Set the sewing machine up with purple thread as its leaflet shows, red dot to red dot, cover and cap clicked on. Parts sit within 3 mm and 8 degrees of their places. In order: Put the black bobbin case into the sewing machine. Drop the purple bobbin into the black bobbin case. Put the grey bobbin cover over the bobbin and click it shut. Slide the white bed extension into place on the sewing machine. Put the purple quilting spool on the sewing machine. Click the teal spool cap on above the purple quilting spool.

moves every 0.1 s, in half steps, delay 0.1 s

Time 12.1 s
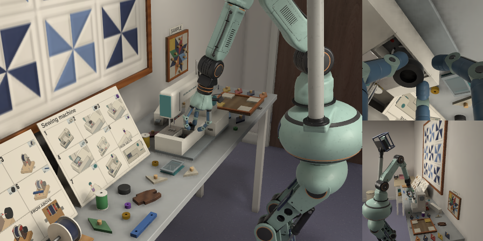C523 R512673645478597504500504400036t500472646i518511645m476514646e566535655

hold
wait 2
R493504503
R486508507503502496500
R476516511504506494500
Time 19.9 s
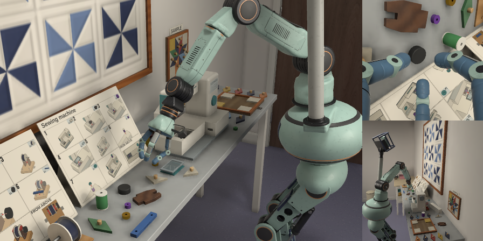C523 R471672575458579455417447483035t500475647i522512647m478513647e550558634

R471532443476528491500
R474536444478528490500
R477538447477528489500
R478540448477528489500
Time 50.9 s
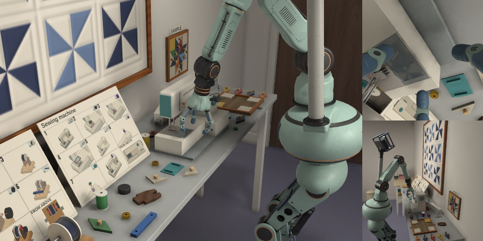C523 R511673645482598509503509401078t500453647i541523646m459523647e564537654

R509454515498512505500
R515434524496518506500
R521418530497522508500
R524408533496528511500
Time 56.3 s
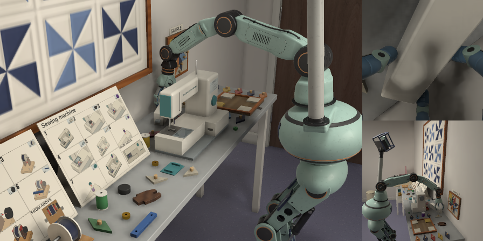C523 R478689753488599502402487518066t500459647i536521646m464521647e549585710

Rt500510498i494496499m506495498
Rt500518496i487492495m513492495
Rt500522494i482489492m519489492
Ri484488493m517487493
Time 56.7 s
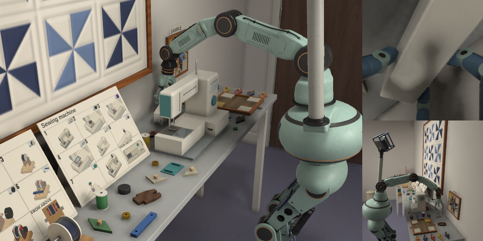C523 R478689753488599502402487518057t500460647i529518646m471519646e549585710

R500496500t500523493i488487494m513486494
R500492500t500522494i493487496m507486496
R500484500i494487497m505485497
R500478500
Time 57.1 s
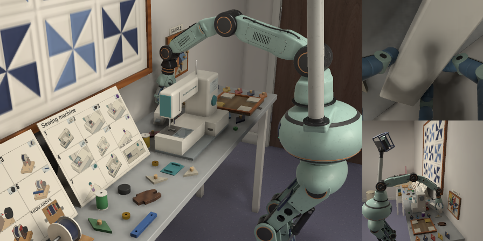C523 R478688753488599502402487518047t500461646i521518643m480518643e549584710

R500472500i494485496m504484496
R500468500
R500472500
R500478500t500524493i496486496m503484496
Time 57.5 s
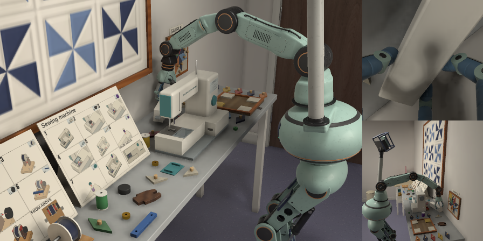C523 R478683753488599503402487518047t500460647i521517644m479517644e550580709

R500488500
hold
Ri497485496m502484497
hold
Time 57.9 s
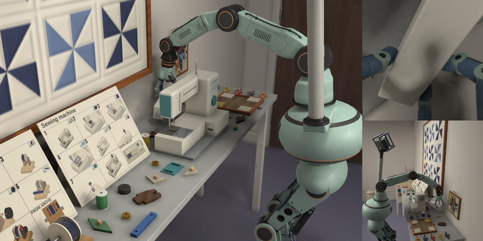C523 R477680753488599503402487518047t500459647i521516644m479517644e550579709

R500496500
R500488500i499485497m501484497
R500474500
R500452500
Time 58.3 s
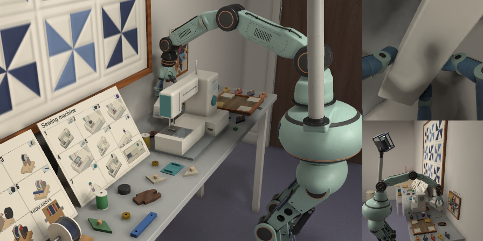C523 R477678753488599503402487518047t500459647i521516644m479516644e550578709

R500428500m500484497
R501410497i500484496
R503400492499498498500
R505396482498492496500
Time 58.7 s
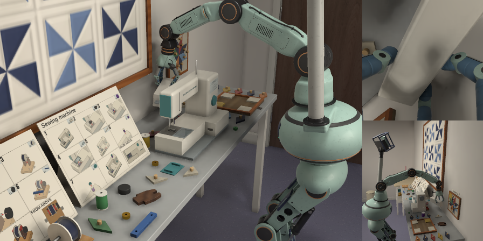C523 R477662753488599503402487518047t500459647i522516644m479516644e553570707

R508402470497488495500
R513406456497484495500
R517408448497478493500
R521414441497476493500
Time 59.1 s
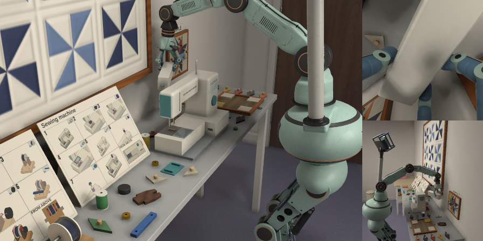C523 R480640745491600501401491507047t500459647i522515644m479516644e557558702

R527418439496476491500
R531420435495474489500
R533424434495474489500
R538430431495472489500
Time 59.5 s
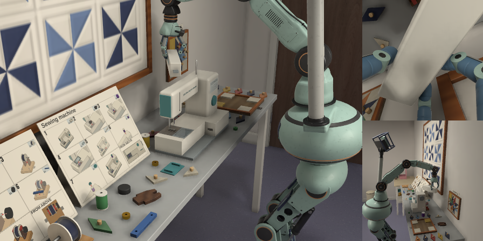C523 R486623732497600498401497489047t500459647i522515644m479516644e563547694

R542434425494470487500
R547444421491466486500
R549454420491464485500
R550466417492462482500
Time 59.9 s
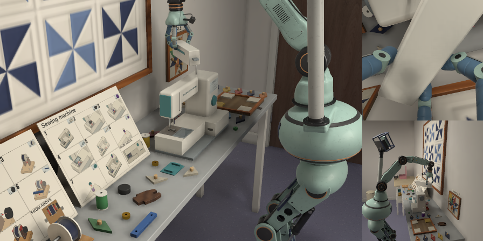C523 R496609715506600494406504465047t500459647i522515644m479516644e570536685

R550478417492462482500t500526492i500485497m499485498
R548492418489462481500
R545504417487458482500
R542518421487458482500
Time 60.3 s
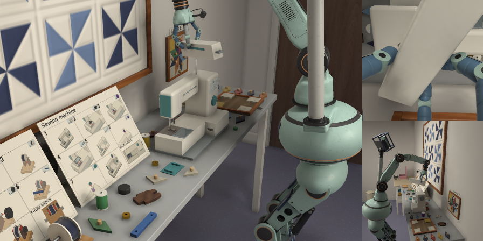C523 R507605697521597492421512439047t500459647i522516644m479516644e576530678

R537526423489458481500
R535534424489458481500
R532538427489460481500
R530542428487458482500
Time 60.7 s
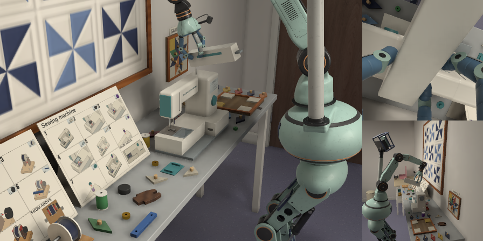C523 R516612680536593494446515417047t500459647i522516644m479516644e576529672

R529546429488458484500
R528548432490458487500
R525550431488458488500
R523550432486458489500
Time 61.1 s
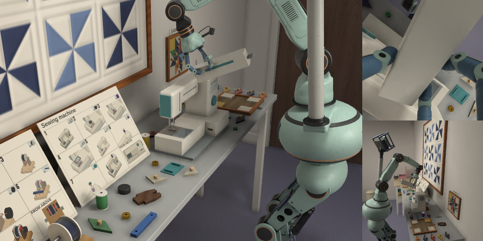C523 R523622665547588501478513403047t500459647i522516644m479516644e573530666

R520550435488456493500
R519550436489456494500
R515550438488458497500
R510552440487458500500
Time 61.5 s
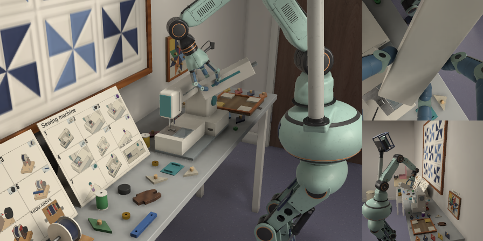C523 R527633651550586509511504401047t500459647i522516644m479516644e569533659

R504552443486458502500
R499552445485458505500
R491556449484458508500
R483558450483460510500
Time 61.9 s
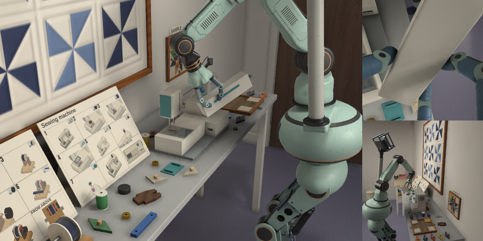C523 R527645638544589515543495410047t500459647i522516644m479516644e566536652

R478560453482462513500
R471564456481462516500
R463566460483462519500
R455570461482462522500
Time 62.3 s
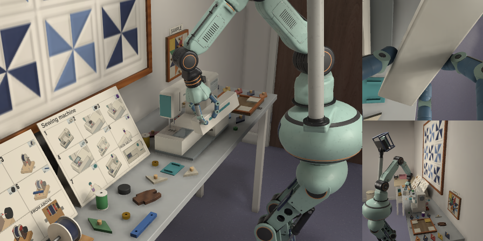C523 R522659628530594514568489428047t500459647i522516644m479516644e562540646

R453570465482466522500
R453564471483470521500
R461552478487474519500
R474536486492482515500
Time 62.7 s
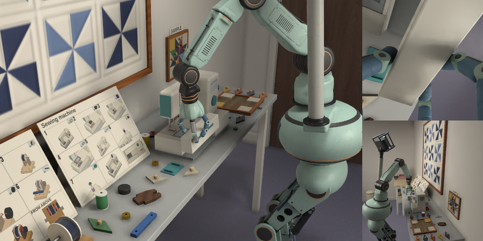C523 R511674621513599508586493449047t500459647i522516644m479516644e556547642

R483520492495490509500
R491508495
hold
hold
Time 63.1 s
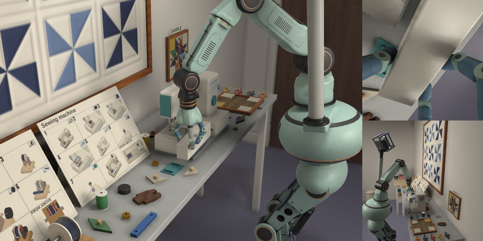C523 R508678619507600505589496456047t500459647i522516644m479516644e554550641

hold
R500504504
R500508509499500503500
R499514516497500504500
R498518519495502503500
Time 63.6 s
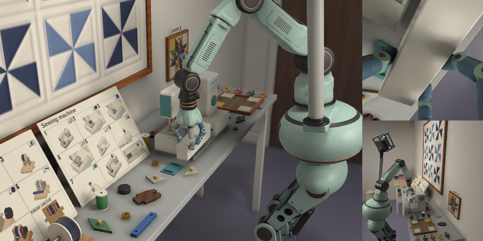C523 R508680620506600504589497455047t500459647i522516644m479516644e554550641

R501520515
R500518509498500501500
R500516504
R501514502
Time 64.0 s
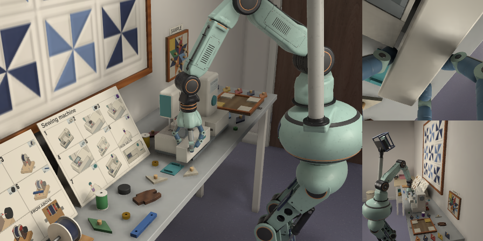C523 R508684623505600501589496455047t500459647i522516644m479516644e552551643

R500508500
R499504498t500520494i497492498m502492498
R500502500t500507499i500496500m500496500
Rt500499500i501500500m499500500
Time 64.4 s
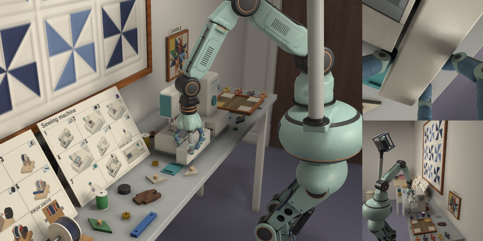C523 R508686623505600501589496455048t500459647i522516645m479517644e551553643

Rt500496500i503501500m497501500
Rt500495500i505502500m495502500
Rt500489499i519508501m481508501
Rt500492500m482507502
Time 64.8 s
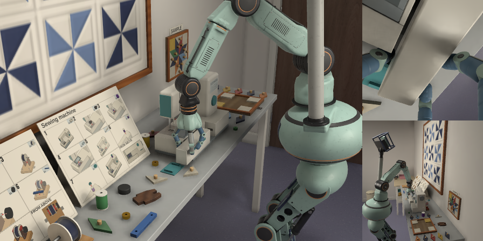C523 R508686623505600501589496455057t500454647i525518645m475519644e551553643

Rt500499499i513505501m487504501
Rt500504500m494501501
hold
hold
